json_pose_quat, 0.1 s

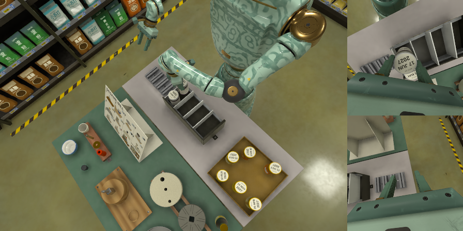R 410 -367 217, 64 0 -77, 1 -100 0, 50. L 400 -48 204, -13 9 -99, 59 81 0, 55. Base. Camera 656 395 1173, -11 -33 -94, -76 64 -13
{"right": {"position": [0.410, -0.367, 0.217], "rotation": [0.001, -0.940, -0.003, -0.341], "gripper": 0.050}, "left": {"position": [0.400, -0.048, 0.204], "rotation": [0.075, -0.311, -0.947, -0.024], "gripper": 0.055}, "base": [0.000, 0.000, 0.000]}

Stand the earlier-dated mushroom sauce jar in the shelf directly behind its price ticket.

{"right": {"position": [0.410, -0.366, 0.217]}, "left": {"position": [0.403, -0.047, 0.179], "rotation": [0.076, -0.309, -0.948, -0.024], "gripper": 0.047}}
